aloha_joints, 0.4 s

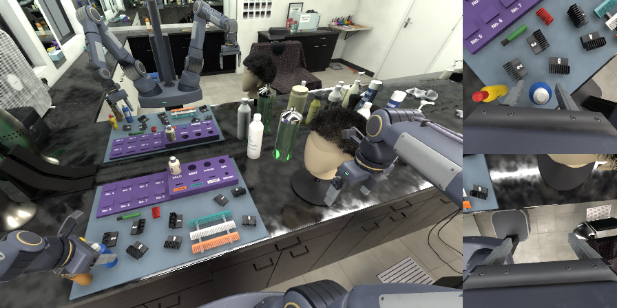R joints 2 -15 -21 106 -24 80 -21, 261 -419 244, 0 0 -100, 0 -100 0, 110. L joints 20 9 -2 126 11 28 -79, 381 270 81, 30 -30 -91, -71 -71 0, 60. Torso joints 582. Base. Camera 51 -25 682, 71 -22 -67, -29 -96 0
[0.355, 0.160, -0.033, 2.200, 0.186, 0.495, -1.380, 0.54, 0.037, -0.264, -0.374, 1.859, -0.424, 1.399, -0.359, 1.00, 0.582, 0.000, 0.000, 0.000]

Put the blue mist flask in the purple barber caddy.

[0.355, 0.159, -0.033, 2.200, 0.186, 0.496, -1.380, 0.28, 0.037, -0.264, -0.374, 1.859, -0.424, 1.400, -0.359, 1.00, 0.582, 0.000, 0.000, 0.000]
